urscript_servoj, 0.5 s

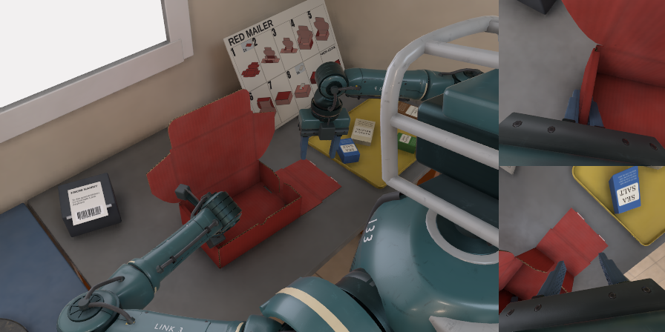R joints 83 48 -80 104 -92 94 -92, 459 -203 109, 1 4 -100, -54 -84 -4, 62. L joints 75 40 -93 114 44 -78 80, 491 138 23, 51 2 -86, 1 -100 -2, 10. Torso joints 293. Base. Camera -74 416 836, 57 -44 -69, -61 -79 -1
servoj([1.4557, 0.8328, -1.3949, 1.8083, -1.6095, 1.6404, -1.6055]) # right
rq_move(112) # right
servoj([1.3132, 0.7059, -1.6274, 1.9901, 0.7683, -1.3570, 1.4002]) # left
rq_move(231) # left
set_torso([0.293])
set_base([0.000, 0.000, 0.0000])

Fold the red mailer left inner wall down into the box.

servoj([1.4126, 0.8331, -1.4110, 1.7049, -1.6362, 1.5882, -2.0689]) # right
servoj([1.2901, 0.6811, -1.6565, 1.9754, 0.7100, -1.3745, 1.4436]) # left
rq_move(234) # left
set_torso([0.291])
set_base([0.000, 0.000, -0.0004])
